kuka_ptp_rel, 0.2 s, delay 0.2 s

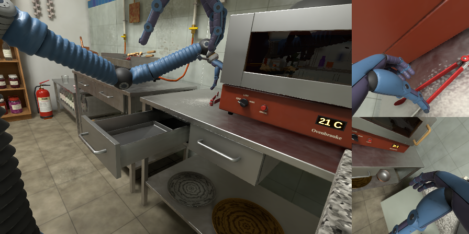R joints 112 18 -87 105 -113 92 -94, 694 126 997, 0 0 -100, 100 0 0, 116, tips 15 -27 139, 23 111 142, 6 111 142, -11 111 137. L joints 51 50 1 70 60 -82 -30, 814 761 811, 6 -2 -100, -96 27 -7, 72, tips 15 3 142, 23 -85 142, 6 -85 142, -11 -85 137. Torso joints 226. Camera 774 -248 977, -18 92 -34, 97 21 7

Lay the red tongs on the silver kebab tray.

R: GRIP(112.1)
R: SET_thumb({thumb_x 0.0, thumb_y 6.0, thumb_z 2.0})
R: SET_index({index_x 0.0, index_y -7.0, index_z 0.0})
R: SET_middle({middle_x 0.0, middle_y -7.0, middle_z 0.0})
R: SET_ring({ring_x 0.0, ring_y -7.0, ring_z 0.0})
L: PTP_REL {A1 -1.08, A2 -0.31, A3 0.26, A4 -0.33, A5 0.01, A6 1.05, A7 -0.60}
L: GRIP(63.1)
L: SET_thumb({thumb_x -0.1, thumb_y -3.7, thumb_z 0.3})
L: SET_index({index_x 0.0, index_y 5.0, index_z 0.0})
L: SET_middle({middle_x 0.0, middle_y 5.1, middle_z 0.0})
L: SET_ring({ring_x 0.0, ring_y 5.2, ring_z 0.0})
